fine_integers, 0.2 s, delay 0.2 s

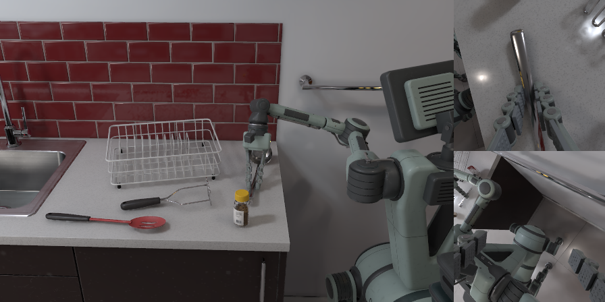R 346 -270 357, 14 52 -84, 17 -85 -50, 116. L 322 461 22, -40 14 -91, 32 95 0, 15. Camera -880 730 765, 88 -13 -45, -15 -99 0
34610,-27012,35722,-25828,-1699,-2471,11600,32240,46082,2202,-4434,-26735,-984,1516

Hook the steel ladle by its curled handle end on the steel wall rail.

34628,-26974,35730,-25833,-1698,-2470,11600,32332,46111,2801,-4462,-26748,-970,0
